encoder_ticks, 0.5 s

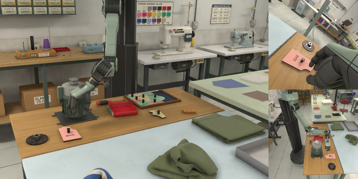R joints -13 26 80 -37 -89 62, 711 24 96, 3 -5 -100, 58 -81 6, 26, tips 20 34 149, 31 79 150, 8 78 150, -14 49 79. Torso joints 691. Base. Camera 1929 602 679, -92 -22 -32, -24 97 2
1900,2346,2963,1629,1036,2755,26,20,34,149,31,79,150,8,78,150,-14,49,79,691,0,0,2048

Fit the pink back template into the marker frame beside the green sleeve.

1945,2459,2777,1607,1057,2853,25,20,34,149,31,79,150,8,79,150,-14,49,79,691,0,0,2048
